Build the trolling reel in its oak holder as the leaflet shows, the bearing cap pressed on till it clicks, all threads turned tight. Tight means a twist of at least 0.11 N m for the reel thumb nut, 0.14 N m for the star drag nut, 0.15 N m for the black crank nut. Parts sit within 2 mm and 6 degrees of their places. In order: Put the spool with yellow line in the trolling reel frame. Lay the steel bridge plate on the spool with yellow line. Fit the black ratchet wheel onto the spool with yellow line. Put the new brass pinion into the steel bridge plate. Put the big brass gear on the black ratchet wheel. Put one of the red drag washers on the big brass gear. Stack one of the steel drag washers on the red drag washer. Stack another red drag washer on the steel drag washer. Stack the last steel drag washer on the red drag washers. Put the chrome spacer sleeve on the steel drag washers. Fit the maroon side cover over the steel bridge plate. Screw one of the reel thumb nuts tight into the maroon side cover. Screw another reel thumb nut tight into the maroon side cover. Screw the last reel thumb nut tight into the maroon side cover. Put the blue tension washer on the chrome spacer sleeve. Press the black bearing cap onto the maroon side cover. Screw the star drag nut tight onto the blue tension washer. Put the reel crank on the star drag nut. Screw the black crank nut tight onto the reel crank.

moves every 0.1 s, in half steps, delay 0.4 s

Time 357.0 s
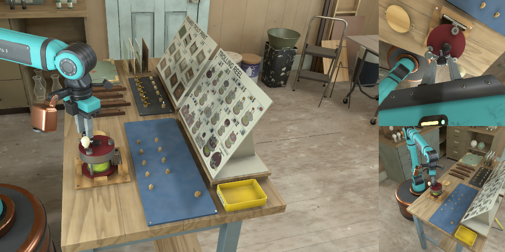C533 R427648465499600500586501448029

R497496500500358500500
R497496500500358500500
R497498500501358499500
R497498500501358499500
R496498501501358499500
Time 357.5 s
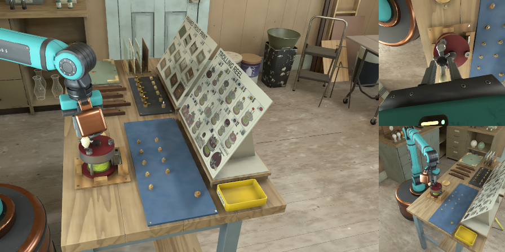C533 R427648465500600500587500549029

R497498500500356500500
R497498500500356500500
R497496500500356500500
R499496501501358499500
R497496500501358499500
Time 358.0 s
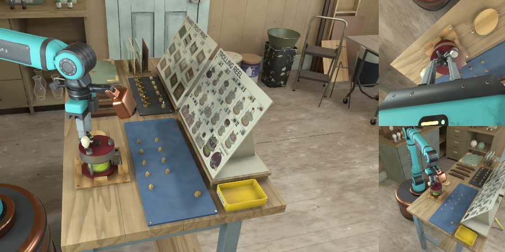C533 R427648465500600500502500600029

R497498500501358501500
R497500500500358500497
R499500501500358500500
R497500500500382500500
R497500500499426501500
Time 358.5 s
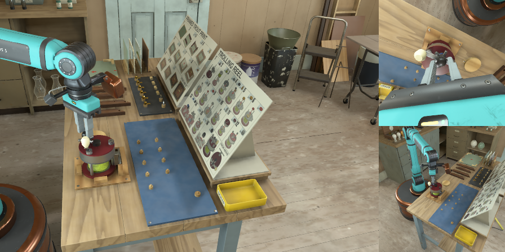C533 R427648465501600500414501552029

hold
hold
hold
hold
hold
